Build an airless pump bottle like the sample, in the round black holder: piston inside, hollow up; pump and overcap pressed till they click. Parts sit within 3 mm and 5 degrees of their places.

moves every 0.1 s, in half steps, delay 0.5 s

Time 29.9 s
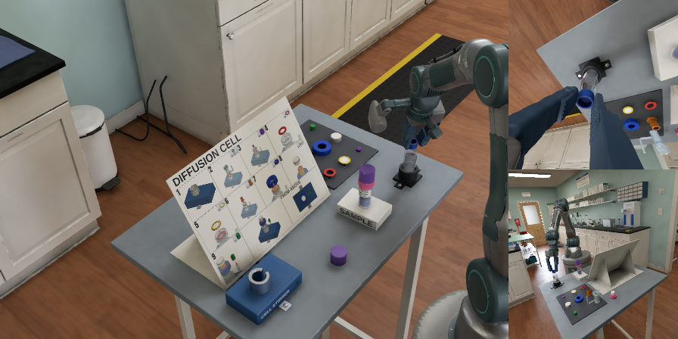C540 R588757570496595531401500487026e601644471

R500502498
R500498498
hold
hold
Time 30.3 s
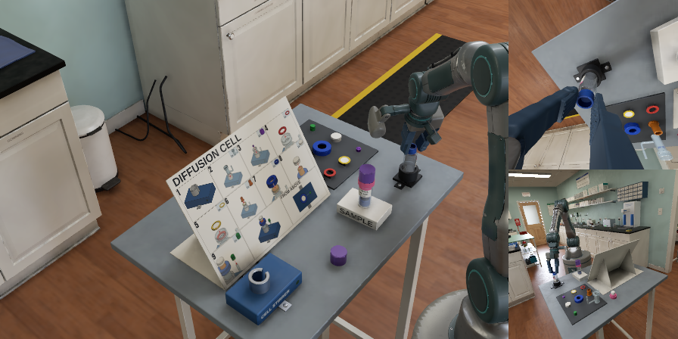C540 R588761570496595531401500487026e601644473

hold
hold
R498498498
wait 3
R500498498500500500516
hold
hold
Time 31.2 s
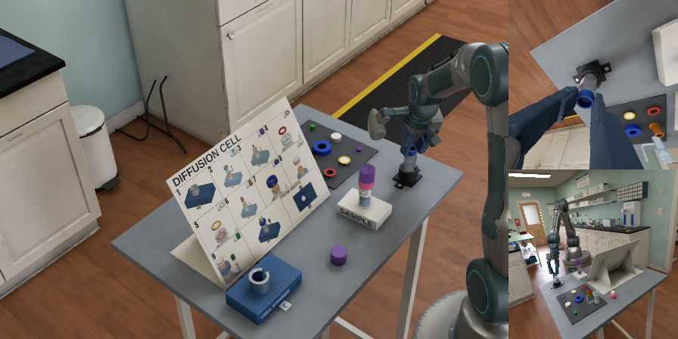C540 R588762570496595531401500487026e601645474

hold
hold
hold
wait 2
R498480498
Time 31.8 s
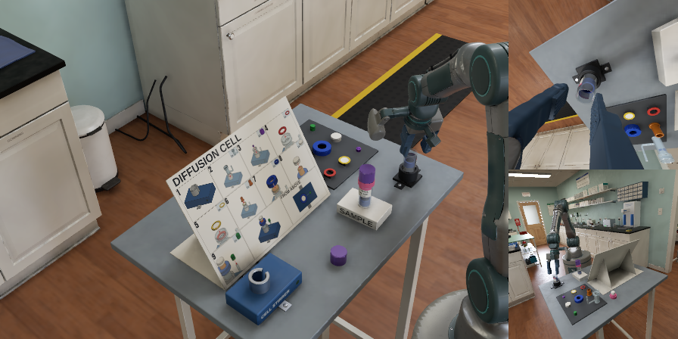C540 R588762570496595531401500487042e600645474

R496456497
R496422497
R496398499
R498384500
R498380500
R500378500
R500378498
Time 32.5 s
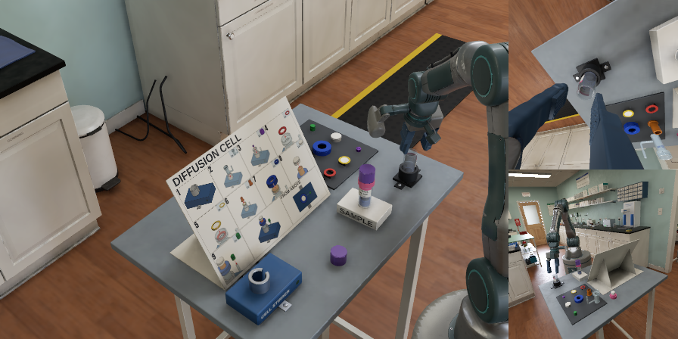C540 R587759570496595531401500487042e601644472

R500380498
R500388500
R500412500
R500442500
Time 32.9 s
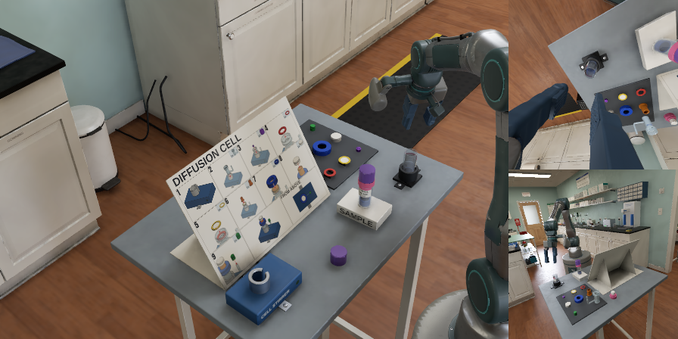C540 R587737570496595531401500487042e602640462

R500472498
R500490498
hold
R500498498
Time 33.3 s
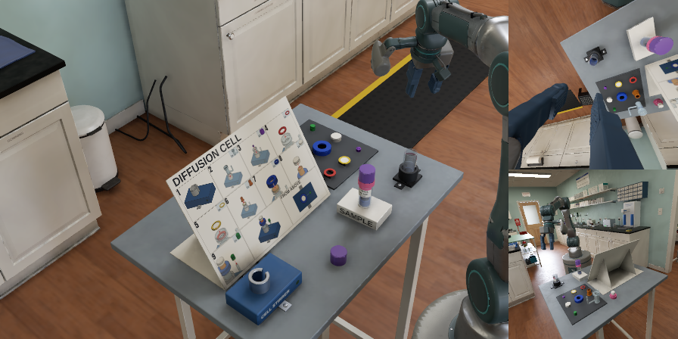C540 R587712570496595531401500487042e603639457

hold
B501496503
B503490509
B505483517
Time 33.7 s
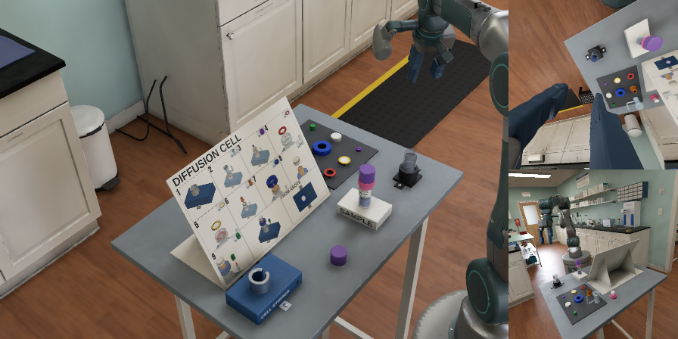C540 R587705570496595531401500487042e603639456

B507476524
B509469531
B511463538
B513456544
B515450550
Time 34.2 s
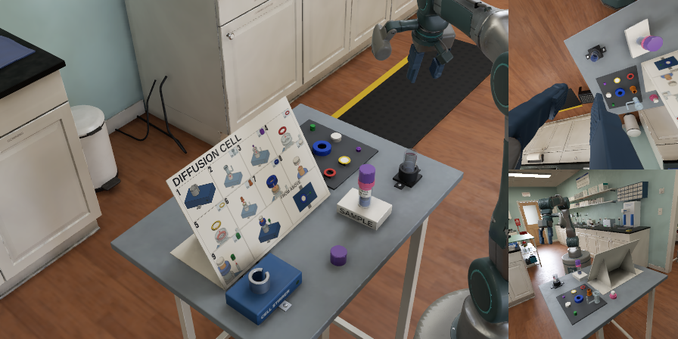C540 R586705570496595531401501485042e604639457

B516445555
B518441559
B520437563
B522434567
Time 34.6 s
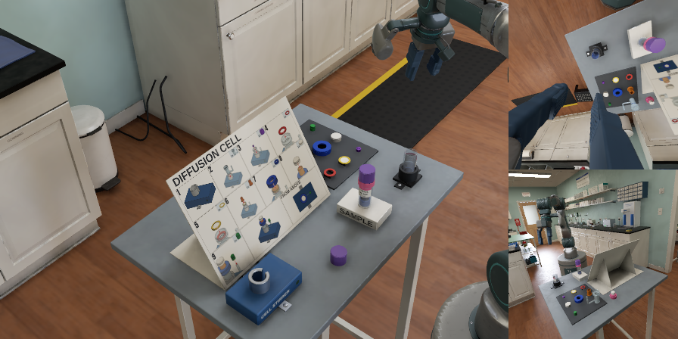C540 R586705573493595530403501476042e613639461

B522431570
B523429572
B524427573
B524427574
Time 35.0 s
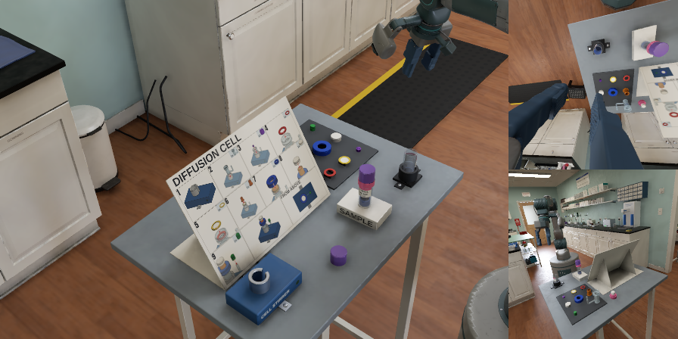C540 R584705578488595529408501461042e628639471

B524427574
B524428573
B523429571
B522432569
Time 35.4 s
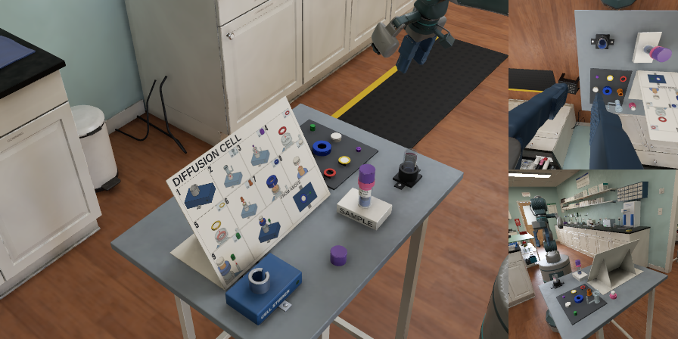C540 R581705583483595526418501443042e645639487

B521435566
B519438562
B518442558
B516447553
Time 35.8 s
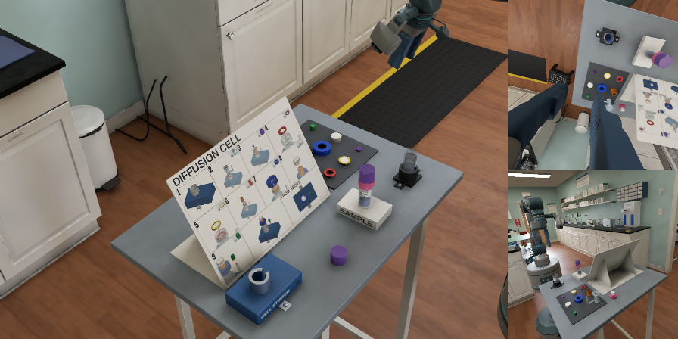C540 R577705588478595521431500427042e660639507

B515453547
B512459541
B510465535
B508471529
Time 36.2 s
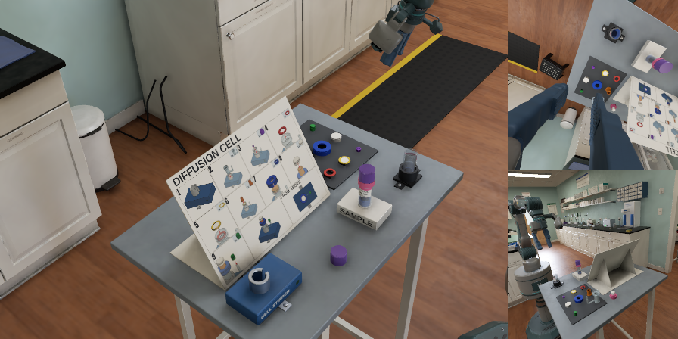C540 R573705591474595517446500416042e669639528

B507478522
B504485515
B502493508
B501493508
